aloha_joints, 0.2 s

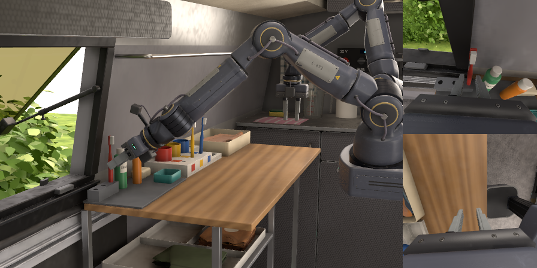R joints 28 16 26 113 -33 56 -74, 392 -283 982, 0 0 -100, -100 0 0, 30. L joints 9 56 -25 70 -78 -19 65, 737 397 920, 82 -1 -58, -1 -100 0, 26. Torso joints 539. Base. Camera 6 1689 1239, 35 -92 -16, -94 -35 0
[0.152, 0.970, -0.429, 1.226, -1.353, -0.340, 1.134, 0.24, 0.495, 0.274, 0.446, 1.976, -0.575, 0.975, -1.296, 0.28, 0.539, 0.000, 0.000, 0.000]

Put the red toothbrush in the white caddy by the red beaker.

[0.160, 1.004, -0.425, 1.180, -1.382, -0.335, 1.174, 0.24, 0.495, 0.274, 0.446, 1.976, -0.575, 0.975, -1.296, 0.28, 0.539, 0.000, 0.000, 0.000]
